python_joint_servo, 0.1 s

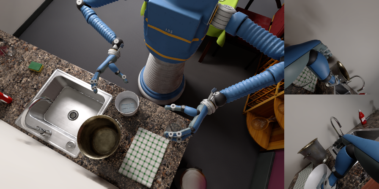R joints 47 62 103 134 -17 62 -21, 657 -187 1066, 63 67 -39, 75 -66 8, 154, tips 27 -32 188, 37 182 189, 7 184 190, -22 184 184. L joints 115 69 47 116 132 -21 -134, 746 257 1242, 39 -91 -13, -92 -39 -1, 120, tips 27 -2 199, 37 -148 200, 7 -148 200, -22 -148 194. Torso joints 352. Camera 1021 230 2220, -33 -16 -93, -45 89 1
right.servo_j([0.825, 1.081, 1.806, 2.340, -0.290, 1.088, -0.366])
right.gripper.move(0.154)
right.move_thumb(0.027, -0.032, 0.188)
right.move_index(0.037, 0.182, 0.189)
right.move_middle(0.007, 0.184, 0.190)
right.move_ring(-0.022, 0.184, 0.184)
left.servo_j([2.016, 1.202, 0.817, 2.020, 2.296, -0.359, -2.332])
left.gripper.move(0.120)
left.move_thumb(0.027, -0.002, 0.199)
left.move_index(0.037, -0.148, 0.200)
left.move_middle(0.007, -0.148, 0.200)
left.move_ring(-0.022, -0.148, 0.194)
torso.move(0.352)

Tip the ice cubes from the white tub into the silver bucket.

right.servo_j([0.900, 1.000, 1.786, 2.375, -0.108, 1.232, -0.513])
right.move_thumb(0.024, -0.040, 0.183)
right.move_index(0.037, 0.190, 0.183)
right.move_middle(0.007, 0.190, 0.183)
right.move_ring(-0.022, 0.191, 0.178)
left.servo_j([1.940, 1.291, 0.939, 1.952, 2.098, -0.213, -2.183])
left.move_thumb(0.027, -0.001, 0.199)
left.move_ring(-0.022, -0.149, 0.194)
